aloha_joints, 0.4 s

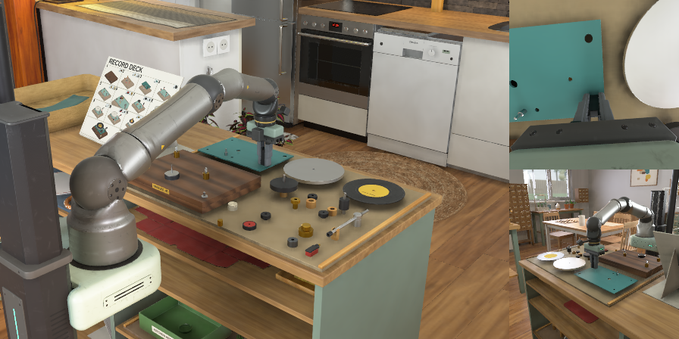R joints -7 68 13 41 -13 72 15, 746 138 43, 0 0 -100, 0 -100 0, 16. Torso joints 507. Base. Camera -681 -1052 784, 70 60 -38, 66 -75 1
[-0.118, 1.192, 0.223, 0.711, -0.219, 1.254, 0.266, 0.14, 0.507, 0.000, 0.000, 0.000]

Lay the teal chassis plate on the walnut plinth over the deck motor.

[-0.081, 1.002, 0.263, 0.971, -0.240, 1.194, 0.308, 0.07, 0.508, 0.000, 0.000, 0.000]
